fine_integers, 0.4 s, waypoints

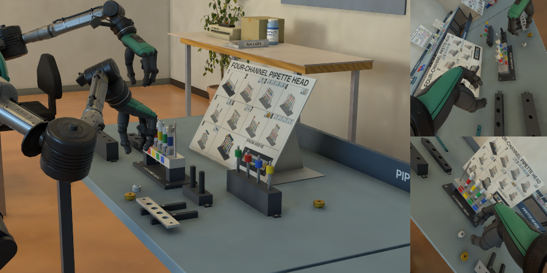R 456 -109 114, 1 0 -100, 93 36 1, 33, tips 15 22 124, 24 70 126, 6 70 126, -10 40 66, -22 39 59. L 579 206 221, 0 0 -100, -51 86 0, 33, tips 15 -23 125, 23 -71 125, 6 -71 126, -10 -40 66, -21 -39 60. Base. Camera -67 -1651 548, 41 88 -24, 91 -42 0
45621,-10898,11449,17676,25810,53,3302,1504,2231,12386,2424,7034,12551,620,7033,12576,-962,4001,6578,-2169,3919,5925,57876,20588,22128,-8286,30253,0,3344,1491,-2274,12471,2333,-7088,12543,595,-7149,12585,-956,-3991,6566,-2107,-3941,5973,0,0,0

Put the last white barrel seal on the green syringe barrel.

45508,-10790,1627,17759,25944,61,3352,1501,2231,12382,2421,7038,12549,617,7037,12573,-964,3993,6578,-2138,3904,5851,57915,20607,22107,-8286,30252,9,3373,1501,-2264,12473,2330,-7084,12545,592,-7136,12581,-959,-3984,6557,-2088,-3942,5987,-5,0,-2
